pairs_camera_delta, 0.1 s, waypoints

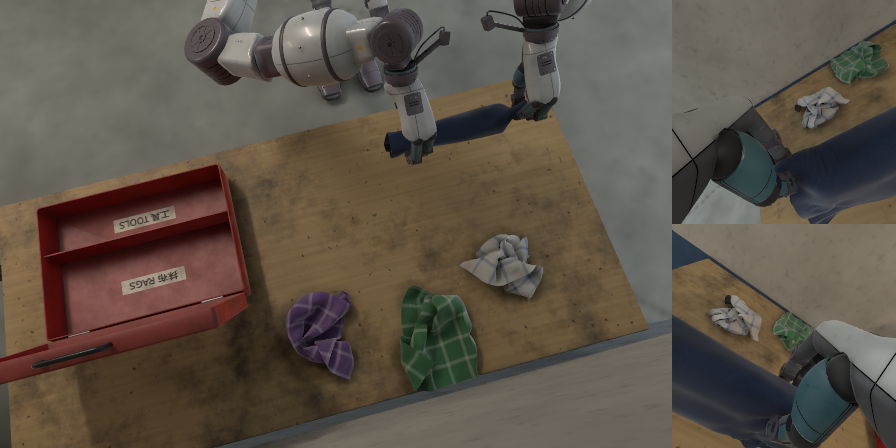R 170 -181 1105, 3 29 96, 25 92 -29, 37, tips 20 23 153, 30 81 155, 6 81 155. L 408 -252 1104, 4 30 95, -34 -89 30, 0, tips 23 -45 154, 31 -65 155, 8 -63 155. Base. Camera 2020, -4 -29 -96

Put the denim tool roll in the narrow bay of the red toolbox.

R: position x=+0 y=+0 z=-1 rotation rx=+0.1 ry=+0.2 rz=+0.8 grip=-15 thumb thumb_x=+4 thumb_y=+37 thumb_z=-10 index index_x=-2 index_y=-23 index_z=-8 middle middle_x=+0 middle_y=-15 middle_z=-6 | L: position x=+0 y=-1 z=-1 rotation rx=+0.0 ry=+0.0 rz=+0.2 thumb thumb_x=+2 thumb_y=-36 thumb_z=-15 index index_x=-2 index_y=+21 index_z=-10 middle middle_x=-1 middle_y=+13 middle_z=-7 | base forward=+0 left=-4 turn_left=+0.0
